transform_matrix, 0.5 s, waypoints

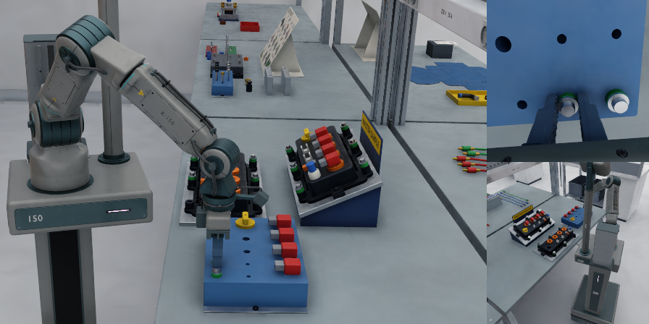R 517 298 73, -1 0 -100, 97 -25 0, 20. Base. Camera 1747 -28 780, -89 27 -36, 28 96 3
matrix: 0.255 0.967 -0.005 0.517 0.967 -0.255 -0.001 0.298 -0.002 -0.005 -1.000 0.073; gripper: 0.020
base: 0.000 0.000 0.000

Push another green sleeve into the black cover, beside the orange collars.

matrix: 0.255 0.967 -0.004 0.509 0.967 -0.255 0.000 0.302 -0.001 -0.004 -1.000 0.102; gripper: 0.009
